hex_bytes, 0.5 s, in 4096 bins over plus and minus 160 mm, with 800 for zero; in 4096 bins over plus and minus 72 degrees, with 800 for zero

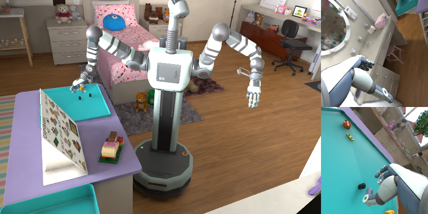R -506 856 1482, 0 100 0, -98 0 -18, 22, tips 14 16 90, 14 63 91, 5 37 62, -8 34 55. L 516 647 1132, 0 100 0, 14 0 99, 81, tips 13 10 103, 18 -89 104, 3 -90 105, -11 -90 102. Base. Camera 1688, 3 53 85, 100 -6 0

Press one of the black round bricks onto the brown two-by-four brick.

7F07FC8607FE806807BB5800800800800800800800800800800800800800800800800800800000800800800800800800800800800800800800800800800
